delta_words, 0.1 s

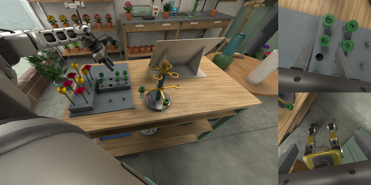R 227 62 122, 0 100 0, 87 0 -50, 110. L -165 344 520, 42 91 8, 17 0 -98, 43. Base. Head 30 48. Camera 484, 0 74 67, 100 0 0

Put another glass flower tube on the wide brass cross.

L right 7 down 12 away 2 tipaway 0 B500500500
